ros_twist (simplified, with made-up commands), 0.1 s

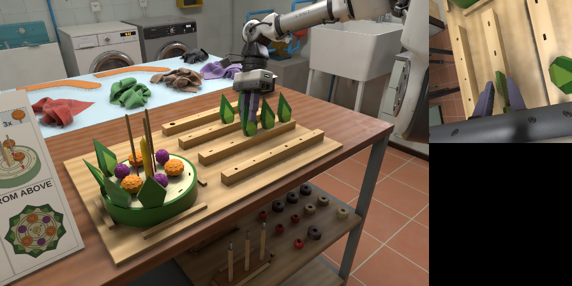R 707 -134 927, -29 38 -88, 95 0 -31, 23. Base. Camera 153 367 1273, 71 -50 -50, -59 -81 -3

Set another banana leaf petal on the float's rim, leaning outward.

twist: {linear: {x: 0.000, y: 0.000, z: 0.000}, angular: {x: 0.00, y: 0.00, z: 0.00}}
gripper: {position: 0.000}
cmd_vel: {linear: {x: 0.000, y: 0.000}, angular: {z: 0.00}}
